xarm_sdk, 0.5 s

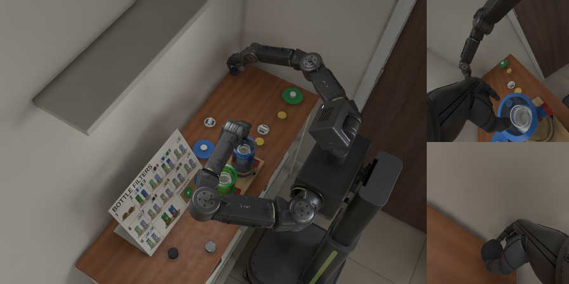R 679 -440 86, 0 0 -100, 99 -13 0, 24, tips 13 14 104, 12 63 105, 5 38 53, -9 35 47, -18 34 43. L 395 -24 255, 0 1 -100, -13 99 1, 23, tips 13 -14 105, 13 -64 105, 5 -36 63, -8 -34 56, -18 -33 50. Base. Camera 21 826 1704, 28 -45 -85, -85 -53 0
right.set_servo_cartesian([678.9, -440.0, 85.7, 180.0, 0.0, 82.4])
right.set_gripper_position(251)
right.move_thumb(12.6, 14.3, 104.4)
right.move_index(12.4, 63.3, 105.5)
right.move_middle(5.4, 38.0, 52.7)
right.move_ring(-8.7, 35.1, 47.2)
right.move_little(-18.1, 34.3, 42.9)
left.set_servo_cartesian([395.0, -23.7, 255.0, 179.7, -0.1, -172.7])
left.set_gripper_position(246)
left.move_thumb(12.6, -14.4, 104.5)
left.move_index(12.8, -64.3, 105.2)
left.move_middle(5.1, -36.2, 62.5)
left.move_ring(-8.5, -33.9, 55.6)
left.move_little(-18.4, -32.9, 50.3)
base.move(0.0, 0.0, 0.0)

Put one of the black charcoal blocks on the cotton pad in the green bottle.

right.set_servo_cartesian([678.3, -440.4, 138.8, 180.1, 0.0, 82.4])
right.set_gripper_position(91)
right.move_thumb(13.1, 27.1, 102.4)
right.move_index(13.8, 50.7, 103.4)
right.move_middle(5.5, 38.0, 52.6)
right.move_ring(-8.9, 35.3, 47.0)
right.move_little(-17.8, 34.3, 42.8)
left.set_servo_cartesian([394.7, -23.8, 308.4, 179.7, -0.1, -172.7])
left.set_gripper_position(244)
left.move_thumb(12.7, -14.2, 104.5)
left.move_index(12.6, -64.6, 105.4)
left.move_middle(5.1, -37.1, 61.9)
left.move_ring(-8.5, -33.9, 55.9)
left.move_little(-18.2, -32.9, 50.4)
base.move(-0.1, 0.0, 0.0)
